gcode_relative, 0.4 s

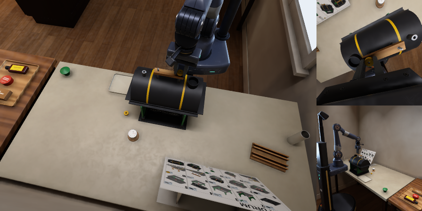R 345 -115 1064, -1 1 -100, -31 -95 0, 25. Base. Camera 799 -197 1630, -47 0 -88, -3 100 1

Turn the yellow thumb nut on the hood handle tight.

G91 G1 X-0.2 Y0.5 Z-0.3 A-0.4 B-0.2 C-47.4 S12.7
